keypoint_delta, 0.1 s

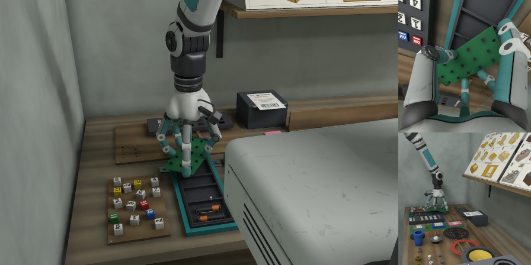R -22 414 722, 0 100 1, -94 0 35, 62, tips 0 -39 146, 90 -29 145, 22 32 146, -22 32 146, -89 -29 145. Base. Camera 1289, 0 46 89, 100 0 0

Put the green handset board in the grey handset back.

R505501473490500521510500473t500508498i500500500m497494498r502494498l500500500 B500500500
